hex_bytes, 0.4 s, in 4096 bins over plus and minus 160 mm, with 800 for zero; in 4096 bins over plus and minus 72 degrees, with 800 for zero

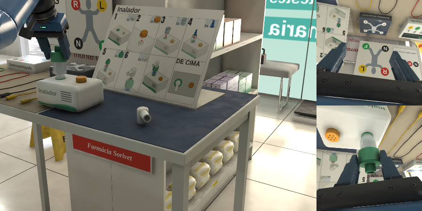R -287 200 1052, 8 88 46, -99 1 15, 46. L -398 54 1208, 35 82 45, -79 0 61, 94. Camera 349, 0 32 95, 100 0 0

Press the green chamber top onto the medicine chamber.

83C7FD8767F97478079EA800800800800800800000
